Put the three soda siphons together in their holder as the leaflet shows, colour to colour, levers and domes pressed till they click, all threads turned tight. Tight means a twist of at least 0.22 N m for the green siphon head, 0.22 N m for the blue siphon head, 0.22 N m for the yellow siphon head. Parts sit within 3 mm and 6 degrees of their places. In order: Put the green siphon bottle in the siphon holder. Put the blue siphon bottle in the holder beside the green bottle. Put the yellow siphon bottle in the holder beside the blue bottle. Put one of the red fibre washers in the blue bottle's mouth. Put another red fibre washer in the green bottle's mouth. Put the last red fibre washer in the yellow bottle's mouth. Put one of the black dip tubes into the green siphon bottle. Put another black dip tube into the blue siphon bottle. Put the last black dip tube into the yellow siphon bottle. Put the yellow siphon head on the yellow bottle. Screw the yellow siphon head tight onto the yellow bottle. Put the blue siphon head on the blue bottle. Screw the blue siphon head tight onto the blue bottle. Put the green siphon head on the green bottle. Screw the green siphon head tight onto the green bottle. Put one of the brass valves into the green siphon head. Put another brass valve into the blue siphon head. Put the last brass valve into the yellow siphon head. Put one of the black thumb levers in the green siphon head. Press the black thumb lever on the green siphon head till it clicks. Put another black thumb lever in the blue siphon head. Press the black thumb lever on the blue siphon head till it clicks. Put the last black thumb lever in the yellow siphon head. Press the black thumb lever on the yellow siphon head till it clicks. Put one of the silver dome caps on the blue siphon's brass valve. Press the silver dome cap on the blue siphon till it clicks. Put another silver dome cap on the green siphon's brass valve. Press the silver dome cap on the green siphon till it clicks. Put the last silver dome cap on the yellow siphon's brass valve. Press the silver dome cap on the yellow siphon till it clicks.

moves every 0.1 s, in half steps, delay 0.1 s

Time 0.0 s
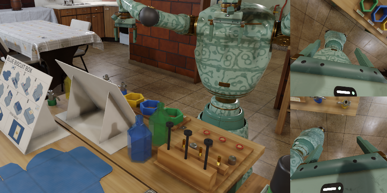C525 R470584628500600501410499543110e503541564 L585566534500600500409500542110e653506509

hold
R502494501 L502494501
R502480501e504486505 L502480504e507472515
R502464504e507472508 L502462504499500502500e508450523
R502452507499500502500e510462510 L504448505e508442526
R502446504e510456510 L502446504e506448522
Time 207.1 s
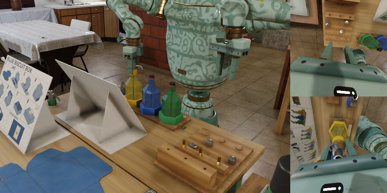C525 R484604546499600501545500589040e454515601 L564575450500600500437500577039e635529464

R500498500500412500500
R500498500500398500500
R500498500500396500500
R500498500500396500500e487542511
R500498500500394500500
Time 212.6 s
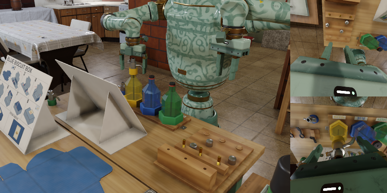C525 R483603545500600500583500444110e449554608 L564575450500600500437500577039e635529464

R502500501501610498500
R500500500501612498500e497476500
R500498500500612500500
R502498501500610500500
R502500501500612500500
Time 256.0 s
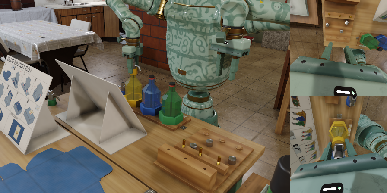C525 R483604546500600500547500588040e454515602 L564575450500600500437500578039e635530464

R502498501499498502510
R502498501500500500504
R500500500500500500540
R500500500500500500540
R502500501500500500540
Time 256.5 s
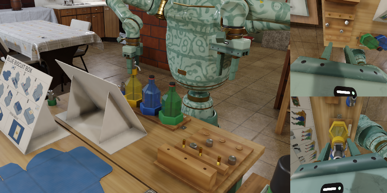C525 R483604546500600500547500588068e454515602 L564575450500600500437500578039e635530464

R502498501500500500527
hold
hold
R500500500500496500500
R500500500500460500500
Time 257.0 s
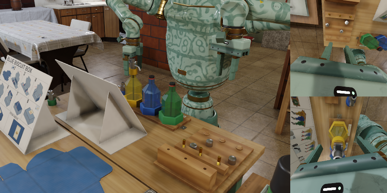C525 R483604546500600500547500588110e454515602 L564575450500600500437500578039e635530464

R500500503499418502500
R500500503499394502500
R500500503500388500500
R500500500500388500500
R500500500499388502500
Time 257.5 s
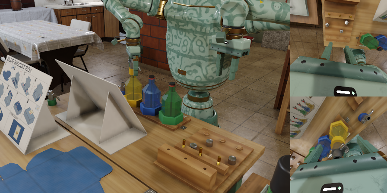C525 R484604546500600500467500594110e451521604 L564575450499600500437500578039e635530464

R500500500499390502500
R500500500500388503500
R500500500502388501500
R502498501500388500500
R502498501500388500500
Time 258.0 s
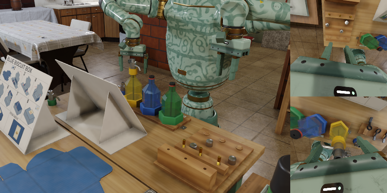C525 R484604546500600500402500519110e449529606 L564575450499600500437500578039e635530464

R500500500499388502500
R500500500499388502500
R499500502499388502500e497536508
R500500503500388503500
R502500501500388503500
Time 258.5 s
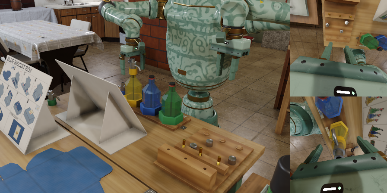C525 R483604546500600500434500425110e448538608 L564575450499600500437500578039e635530464

R503500500499388502500
R500500500500388500500
R499498502500388500500
R500498500499388502500e503536502
R502500501499388502500
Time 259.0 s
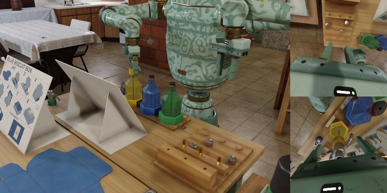C525 R483604546500600500533500406110e448546609 L564575450500600500437500578039e635530464

R502500501499388502500
R500500500499388502500
R500500500499390502500
R500500500499390502500
R502498501499388502500e508536499
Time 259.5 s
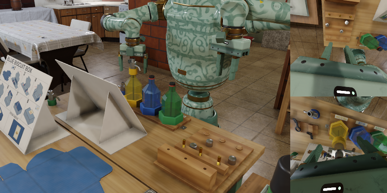C525 R483604546500600500598500481110e449555609 L564575450500600500437500578039e635529464

R502498501500388503500
R500500500500388503460
R500500500499388502460
R499500502500392500460e513538499
R499500502500428500479
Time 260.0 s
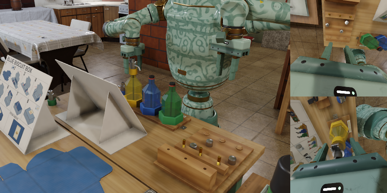C525 R484604546500600500565500576059e452564609 L564575450499600500437500578039e635530464

R500500500500472500500
hold
hold
R502498501500500500497
hold
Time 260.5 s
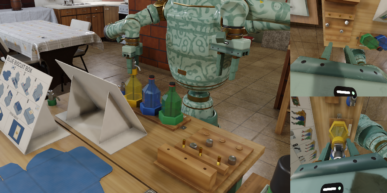C525 R483604546500600500546500589046e453567608 L564575450499600500437500578039e635530464

R502500501500500500497
hold
R500500500500500500497
hold
R500500503500500500497
